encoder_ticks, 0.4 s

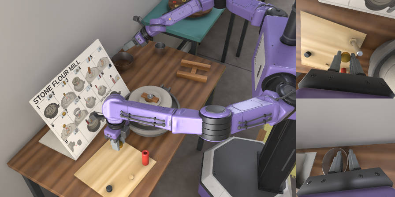R joints 93 41 70 78 46 38 62, 742 -222 72, 76 12 -64, -5 -97 -24, 22. L joints 108 44 56 65 84 91 -29, 614 373 75, 0 0 -100, -28 -96 0, 29. Torso joints 623. Camera 358 1040 1065, 14 -67 -72, -98 -21 0
3105,2510,2848,2936,2575,2482,2753,22,3276,2549,2681,2791,3006,3084,1722,29,623

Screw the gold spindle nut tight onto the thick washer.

3106,2510,2848,2937,2574,2482,2753,22,3374,2549,2692,2919,2983,3158,2032,0,623
